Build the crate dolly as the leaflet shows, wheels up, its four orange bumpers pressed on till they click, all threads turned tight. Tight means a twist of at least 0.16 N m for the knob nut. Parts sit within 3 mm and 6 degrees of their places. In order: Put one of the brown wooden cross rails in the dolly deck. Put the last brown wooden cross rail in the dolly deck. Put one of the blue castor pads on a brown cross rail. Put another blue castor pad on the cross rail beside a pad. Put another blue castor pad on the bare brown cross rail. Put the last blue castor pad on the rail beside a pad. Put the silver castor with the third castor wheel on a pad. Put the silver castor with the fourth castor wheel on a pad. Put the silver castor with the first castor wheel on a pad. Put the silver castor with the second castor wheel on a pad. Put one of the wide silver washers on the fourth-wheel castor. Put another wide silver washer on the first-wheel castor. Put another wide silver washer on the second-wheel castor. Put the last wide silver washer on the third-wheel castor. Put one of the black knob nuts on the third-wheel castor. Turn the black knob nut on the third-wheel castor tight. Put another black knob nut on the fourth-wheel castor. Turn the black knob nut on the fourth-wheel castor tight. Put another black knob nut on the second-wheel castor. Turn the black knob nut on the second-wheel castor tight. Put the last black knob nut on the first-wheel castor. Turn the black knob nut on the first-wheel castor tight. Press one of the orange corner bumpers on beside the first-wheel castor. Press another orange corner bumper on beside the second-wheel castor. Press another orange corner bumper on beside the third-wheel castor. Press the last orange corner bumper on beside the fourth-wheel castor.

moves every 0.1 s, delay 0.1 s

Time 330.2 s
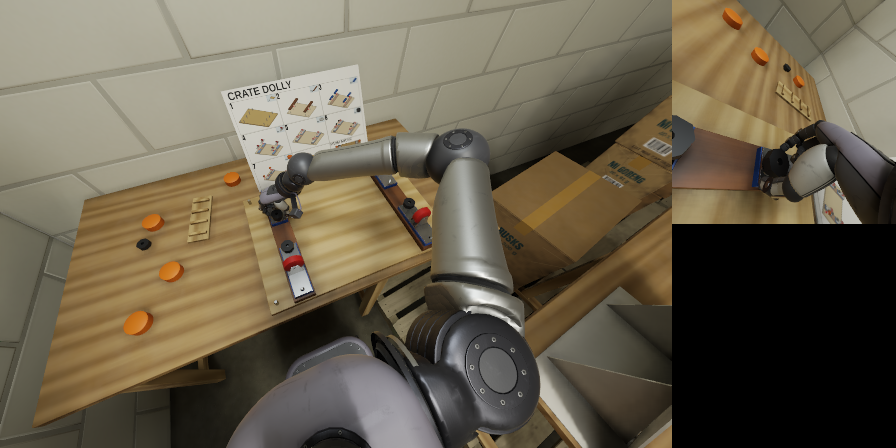C558 R458634342500600500401500511026t512512604i512566605m505537562r491534555e548566321 E477557

R499499499500463501500
R499499499501463501500
R499499499501463501500
R499499499501463500500
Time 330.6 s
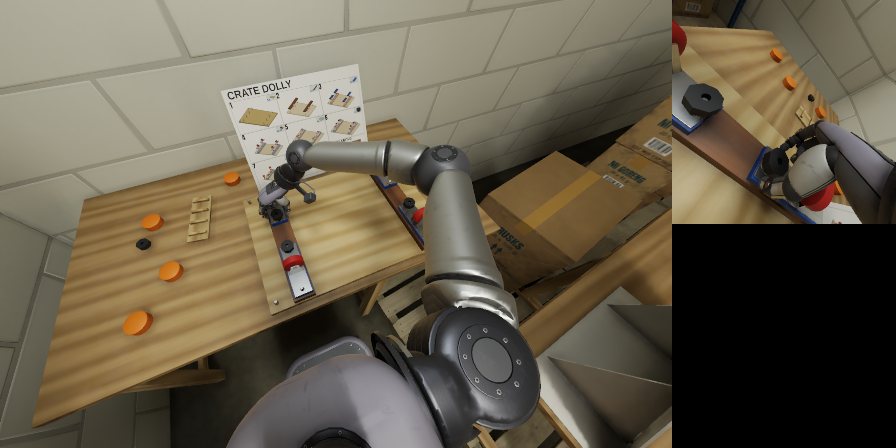C558 R458634342500600500405500468026t512512604i512566605m505537562r491534555e544574322 E477557

R499499499500463500500e470513501
R499499498500463500500
R499500498500463500500
R499500499501464499500
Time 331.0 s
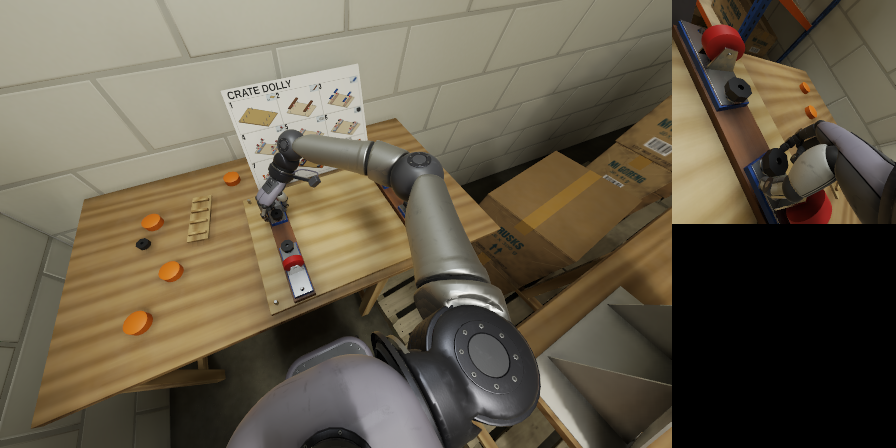C558 R457633342500600500428500431026t512512604i512566605m505537562r491534555e534578322 E477557

R499499499501464499500
R499499499501466500500
R500499498500470500500
R500499499500475500500
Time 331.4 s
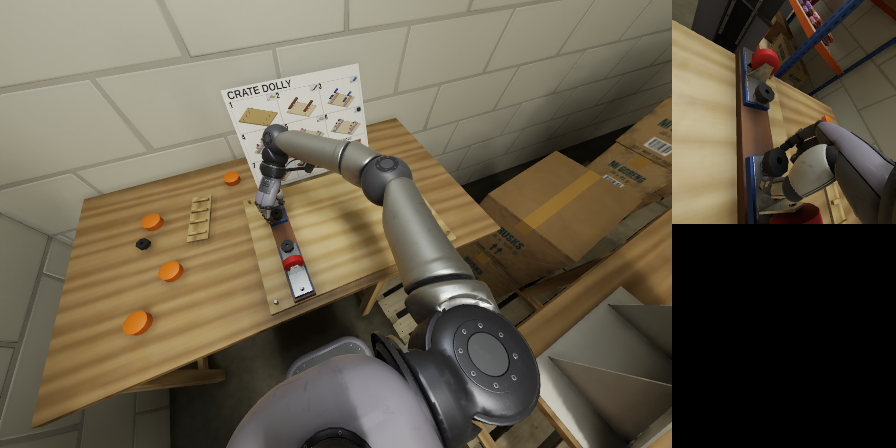C558 R457633342500600500464500407026t512512604i512566605m505537562r491534555e521578321 E477557

R500499499500482499500
R500499499501488499500t500504500i500496500
R500500499501494500500t500505500i500495500
hold
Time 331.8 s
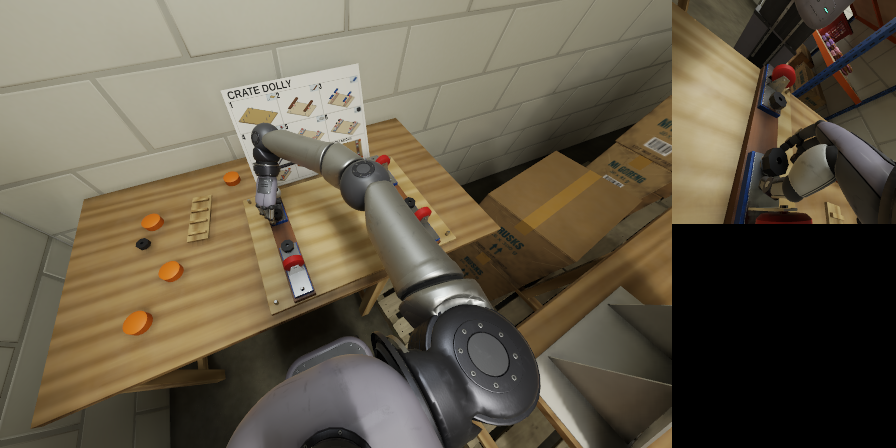C558 R457633342500600500488500401026t512513604i512566605m505537562r491534555e512579319 E477557

R500500499500499500500t500504500i500496500
Rt500504500i500496500
R499499499i500496500
Rt500499500i500501500
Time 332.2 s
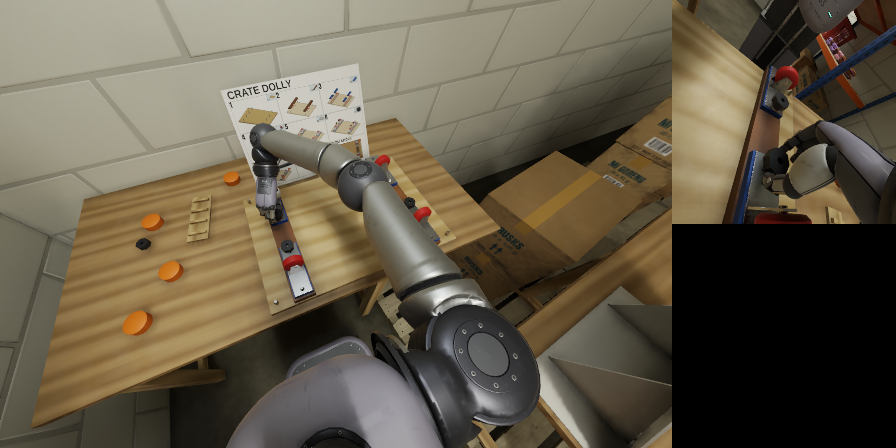C558 R457634342500600500490500400018t512518604i512561605m505537562r491534555e511579318 E477557

Rt501513497i502488497m500500499r500500499
Rt503526491i504475491m500500497r500500497
Rt504535485i506466485
Rm500500497
Rt504535485i506466484m500500497r500500498
